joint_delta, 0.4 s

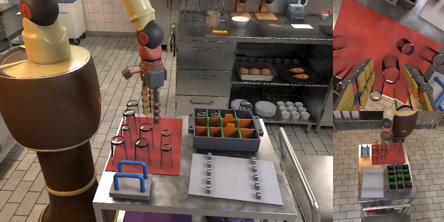R joints 30 9 41 103 1 26 -53, 433 -231 147, 1 0 -100, 37 -93 0, 57. Torso joints 415. Base. Camera 460 -1072 699, 2 84 -54, 100 -2 0

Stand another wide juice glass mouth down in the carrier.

R523487506518495491459500 B500500500
